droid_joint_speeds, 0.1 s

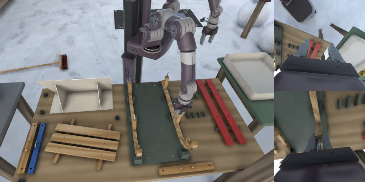R joints 44 39 28 87 0 25 16, 358 -473 154, 1 -1 -100, 86 51 0, 22. L joints -10 6 30 111 0 32 -36, 373 136 289, 1 0 -100, 72 69 1, 64. Torso joints 794. Base. Camera 345 -1122 994, -25 62 -74, 91 40 3

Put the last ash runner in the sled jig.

[0.01, 0.07, -0.01, -0.06, 0.05, 0.03, -0.05, 1.00, 0.00, 0.00, 0.00, 0.00, 0.00, 0.00, 0.00, 0.32, 0.000, 0.000, 0.000, 0.00]
